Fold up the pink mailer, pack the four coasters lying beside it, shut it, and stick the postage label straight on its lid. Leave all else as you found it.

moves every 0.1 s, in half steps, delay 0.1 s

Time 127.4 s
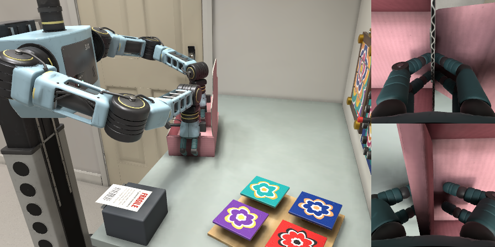C524 R498625474500600499515501599026t519479609i519521609m481521609r481479609e462560408 L507621532501600500515500599000t518506630i519493631m481494629r481507630e455550586

R499418490t500501500i500500501m500500501r500500501
R495428482t500502499i500497499m500498499r500503499
R496446474t500500501i500500501m500500501r500500501
R496476474
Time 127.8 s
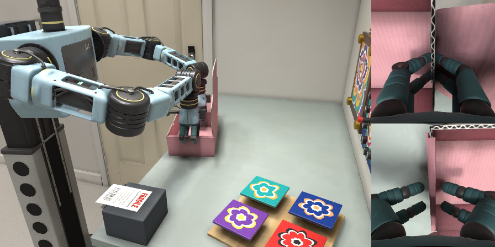C524 R498612473500600500515500599023t519480609i519520609m481520609r481480609e463555405 L507621532501600500515500599000t518506630i519493631m481494629r481507630e455550586

R497498480
R499514490
R498518498
Rt500500499
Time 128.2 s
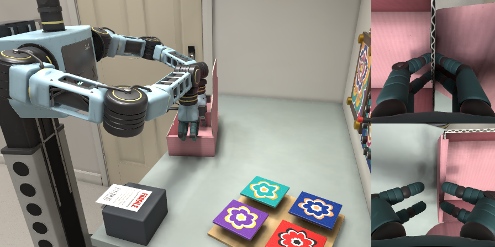C524 R497609469500600500515500599024t519480610i519520609m481520609r481481609e462554401 L507621532501600500515500599000t518506630i519493631m481494629r481507630e455550586

R498516498
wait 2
R498518496i500502503m500502503
R498522496
R498524496m500502504
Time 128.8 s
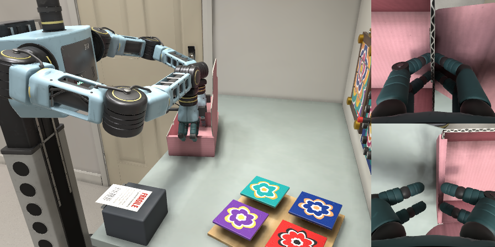C524 R497609470500600500515500599022t519480609i519518607m481518607r481481609e462554401 L507621532501600500515500599000t518506630i519493631m481494629r481507630e455550586

R498526494i500503505m500503505
R498526494
R498528494i500504506m500504506
Ri500505507m500505507
hold
Ri500506508m500506508
Ri500507508m500507508
R499530492i500508509m500507509
Rm500508509
Ri500509510m500508510
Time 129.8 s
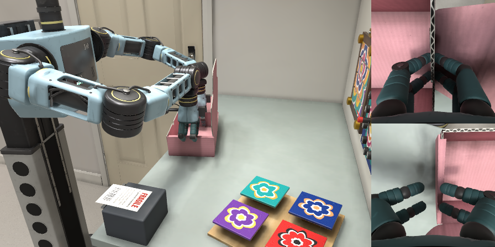C524 R497610470501600501515499599021t519480609i519517606m481517606r481481609e462555401 L507621532501600500515500599000t518506630i519493631m481494629r481507630e455551586

Rm500509510
Ri500509510
Ri500510510m500510510
R498532494
Ri500511510m500511510
R498532494 Lt500491496i500515493m500512494r500487494
R498528494i500511510m500511510 L498510500t500497499i500505498m500504498r500496498
R498524496i500512510m500511510 L498508500t500501500i500499500m500499500r500501500
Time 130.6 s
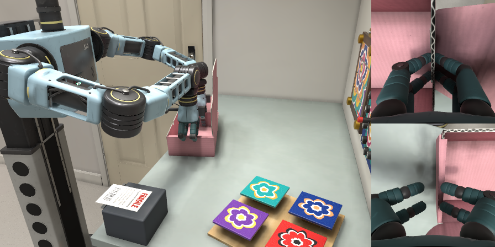C524 R497609470501600502515498599022t519480609i519518608m481518608r481481609e462555401 L507621532501600500515500599000t518506630i519492631m481494629r481508630e455551586

R498522496m500512510 L498504500t500503500i500497500m500497500r500503500
R498518498 L498500502t500501500i500500499m500499500r500501500
L498496502t500503500i500499499m500498500r500502500
Rm500511508 L498494502t500508501i500494500m500494501r500507501
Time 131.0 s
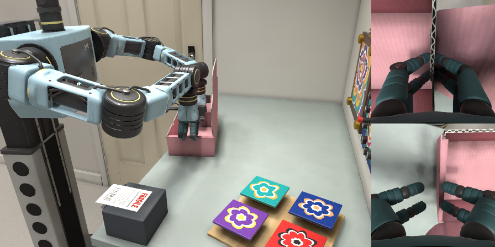C524 R497608469500600502515498599024t519480609i519520611m481520611r481481609e462554401 L507621532500600500515500599001t518507630i519490631m481491630r481509629e456551586

Rm500511507 L500492502t501511501i500492500m500492501r500511501
R498520498i500499498 L500486500t501512501i500494500m500494501r500512501
Ri500492493m500512508 L500462500t501510501m500496501r500511501
Ri500492492 L500436498t500507500r500507501
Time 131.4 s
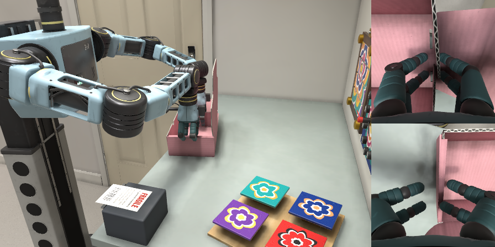C524 R497609470501600501515499599031t519480609i519527616m481518609r481481609e462554401 L507619533500600500515500599019t519518631i519483631m481485631r481519630e455550586

Ri500494495m500513508 L500414496t499500500r500498501
L500406496i500498500m500497500r500497500
L503402512t500498500
Rm500514508 L506402530t500501500i500496500m500495500r500501500
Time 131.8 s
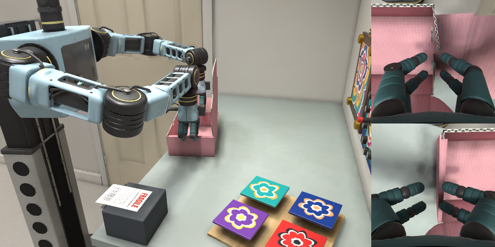C524 R497609470501600501515499599024t519480609i519520610m481519609r481481609e462554401 L507605532500600500515500599022t518520631i519482631m481482631r481520631e455547588

L508406551
Ri500499499 L511414567502500500500t500505500i500494500m500494500r500505500
Rm500514509 L512432583504500500500
L513454595506500500500t500505500i500494500m500495500r500506500
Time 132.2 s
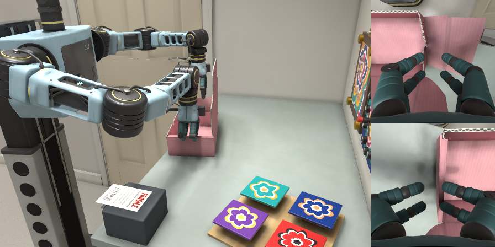C524 R497609469501600501515499599024t519480609i519520609m481519608r481481609e462554401 L508590541500600500516500599030t518523631i519477631m481477631r481523631e452541591

L515474607508500501500t500505500i500495500m500495500r500505500
L516486613510500499500t500506500i500495500m500494500r500506500
L518492618510500499500t500506500i500494500m500494500r500506500
Rm500515509 L518494620510500499500t500505500i500494500m500494500r500506500
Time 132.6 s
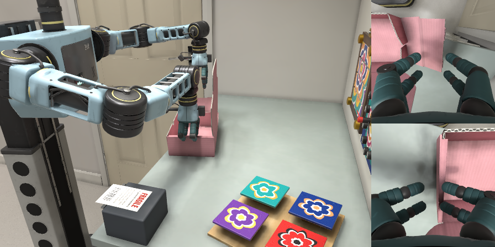C524 R497609469501600501515499599024t519480609i519520609m481519608r481481609e462554401 L511585559501600504516496599042t518529631i519471631m481471631r481529631e446539595

L516494619510500499500t500506500i500494500m500494500r500506500
L514494611510500499500t500504500
L511496579i500497500
Ri500499499m500515510 L507498543506500498500
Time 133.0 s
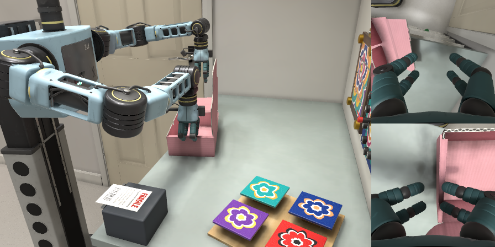C524 R497609469501600501515499599024t519480609i519520609m481519608r481481609e462554401 L514584579501600508516492598054t518535631i519465631m481465631r481535631e441537597

L503500514
Rm500516510
hold
hold
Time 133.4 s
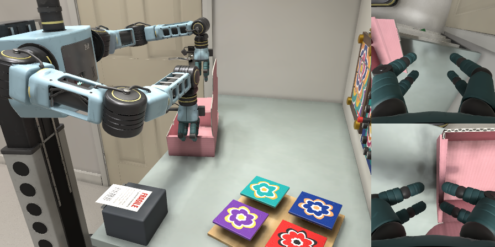C524 R497609469501600501515499599024t519480609i519520609m481519608r481481609e462554401 L514584582502599510516490598055t518536631i519464631m481465631r481535631e440537597

hold
hold
Ri500499500m500517510 L502500496
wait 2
L500500498
hold
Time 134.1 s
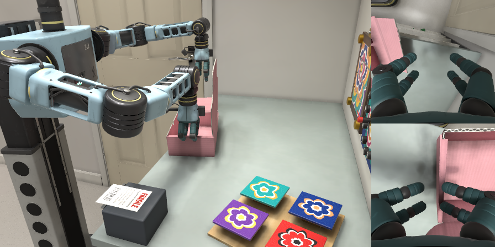C524 R497609469501600501515499599024t519480609i519520609m481519608r481481609e462554401 L514584582502599510516489598055t518536631i519464631m481465631r481535631e441537597

hold
Ri500498500 Lt500502500i500498500m500498500r500502500
Lt500509502i500491502m500491502r500509502
Lt500520502i500480502m500480502r500520502
Rm500509505 Lt500522500i500474500m500474500r500526500
Ri500502503m500492495 Lt500520498i500478498m500477498r500523498
Ri500503504m500487492 Lt500512498i500486498r500514498
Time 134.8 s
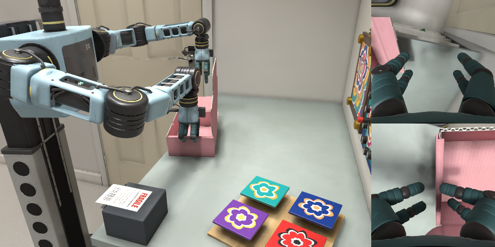C524 R497610470500600500515500599020t519480609i519516606m481534618r481481609e462555401 L515584582502599510516490598090t518554633i519448633m481448633r481552633e441537597

Ri500503505
Ri500504506m500494496 L498500498
Ri500505506m500497498 Lt500501500
Ri500505506 L498518506496498502500t500499500i500501500m500501500r500499500
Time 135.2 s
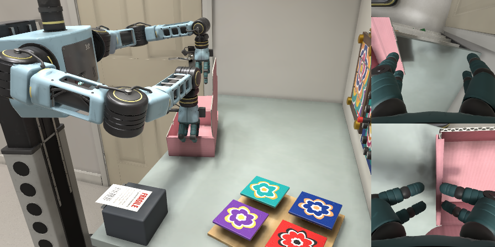C524 R497610470499600500515500599021t519480609i519517606m481521610r481481609e462555401 L515584582502599510516489598112t518566631i519434631m481434631r481566631e441537597

Ri500506506 L495548516488498503500t500499500m500501500
Ri500506507 L493574520484498503500t500498501i500503501m500503501r500497501
Rm500498499 L495586512t500493502i500511503m500511503r500489503
Ri500507507 L496582500t500495500i500505500m500505500r500496500
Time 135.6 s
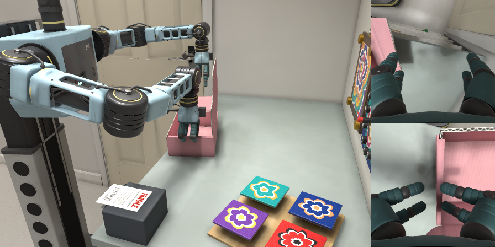C524 R497610470499600500515500599021t519480609i519518607m481521610r481481609e462555401 L514590584500600505515495599112t518565631i519435631m481435631r481565631e439538598

Ri500507507 L497574486496500500500t500497499r500498499e504508498
L494556472496500500500t500499499i500500498m500500498r500500498
Ri500503502 L491532455492500499500t500498499i500501499m500501499r500498499
Ri500498497 L488504447490500501500t500496500i500503500m500504500r500497500
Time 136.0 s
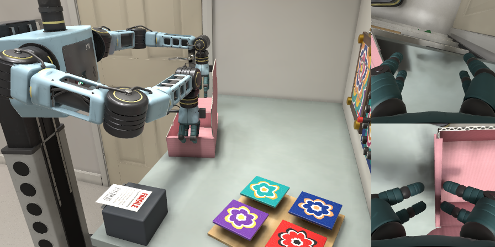C524 R498611469499600500515501599027t519480609i519523613m481520609r481481609e462555401 L514603583500600502515498599102t518559631i519441632m481441632r481560632e439540598

Ri500496496 L488482445486500501500t500496500i500504500m500504500r500496500
Rm500501500 L490468445486500501500t500496500i500504500m500504500r500496500
Ri500498498 L490464445486500501500i500504500m500503500r500496500
L490464445488500503500t500497500i500504500m500504500r500496500
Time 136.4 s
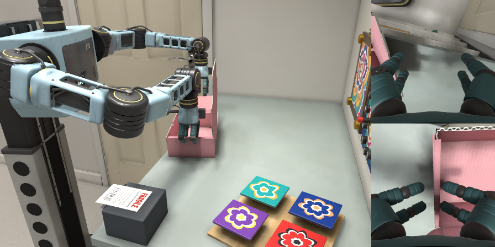C524 R497611469499600499515501599025t519480609i519521610m481519609r481481609e462555401 L512603574499600495514505599094t518555631i519445631m481445631r481555631e439540598

L490464445488500503500t500497500m500504500
L490470443486500503500t500493501i500510501m500510501r500490501
L488478441480500503500t500488501i500518501m500518501r500482501
L488490439476500504500t500489500m500516500
